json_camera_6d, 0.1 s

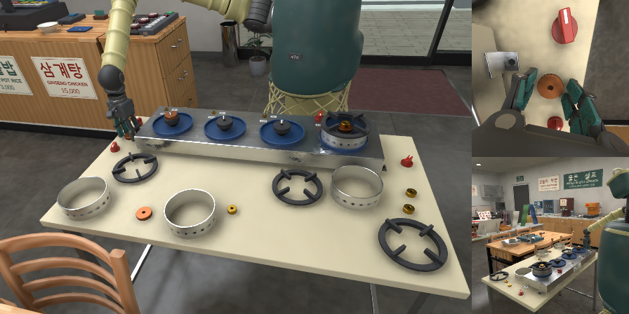R -421 -96 1193, 6 78 63, -88 -26 40, 56. Base. Camera 665, -6 -78 -62
{"arm": {"position": [-0.421, -0.096, 1.193], "rotation": [-0.473, 0.576, -0.667, -0.879, -0.260, 0.400], "gripper": 0.056}, "base": [0.000, 0.000, 0.000]}

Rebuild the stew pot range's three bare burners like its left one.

{"arm": {"position": [-0.421, -0.096, 1.193], "rotation": [-0.474, 0.575, -0.667, -0.879, -0.260, 0.399], "gripper": 0.016}, "base": [0.000, 0.000, 0.000]}
